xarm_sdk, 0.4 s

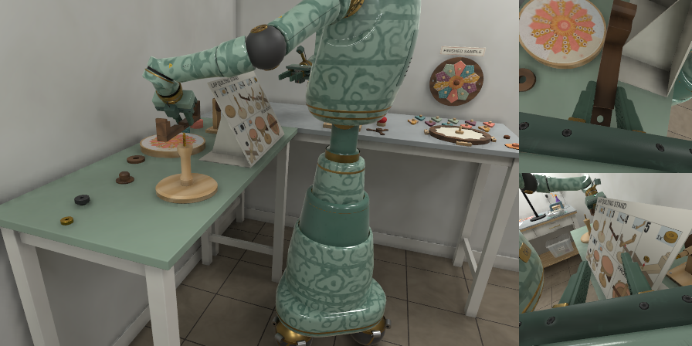R 268 -140 241, 34 93 -17, 94 -34 0, 44. L 446 360 160, 10 -66 -75, -99 -15 0, 27. Base. Camera -125 1297 434, 30 -87 -38, -94 -34 2
right.set_servo_cartesian([268.1, -140.2, 241.5, -179.7, -80.0, 69.7])
right.set_gripper_position(341)
left.set_servo_cartesian([445.6, 360.2, 159.7, -179.7, -41.7, -81.6])
left.set_gripper_position(209)
base.move(0.0, 0.0, 0.0)

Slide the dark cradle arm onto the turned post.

right.set_servo_cartesian([268.0, -140.4, 241.5, -179.6, -80.0, 69.7])
left.set_servo_cartesian([402.5, 430.3, 200.0, -179.9, -41.6, -91.2])
left.set_gripper_position(133)
base.move(-0.1, -0.1, 0.0)
